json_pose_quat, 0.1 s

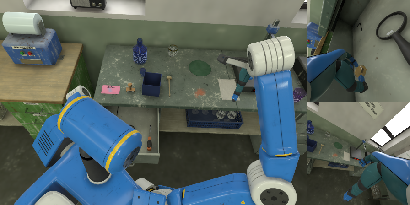R 472 -240 856, 0 0 -100, 100 0 0, 96, tips 15 -12 123, 21 106 124, 4 106 125. L 323 318 29, -25 12 -96, -52 -85 3, 20, tips 17 -22 107, 17 -70 108, 6 -45 64. Base. Camera -35 -234 1317, 51 31 -81, 57 -82 5
{"right": {"position": [0.472, -0.240, 0.856], "rotation": [0.001, -0.707, -0.707, 0.001], "gripper": 0.096, "thumb": [0.015, -0.012, 0.123], "index": [0.021, 0.106, 0.124], "middle": [0.004, 0.106, 0.125]}, "left": {"position": [0.323, 0.318, 0.029], "rotation": [0.026, -0.953, 0.268, 0.140], "gripper": 0.020, "thumb": [0.017, -0.022, 0.107], "index": [0.017, -0.070, 0.108], "middle": [0.006, -0.045, 0.064]}, "base": [0.000, 0.000, 0.000]}

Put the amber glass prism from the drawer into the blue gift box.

{"left": {"position": [0.358, 0.307, 0.068], "rotation": [0.028, -0.940, 0.314, 0.130], "gripper": 0.005, "thumb": [0.017, -0.027, 0.105], "index": [0.018, -0.063, 0.106], "middle": [0.006, -0.045, 0.063]}}
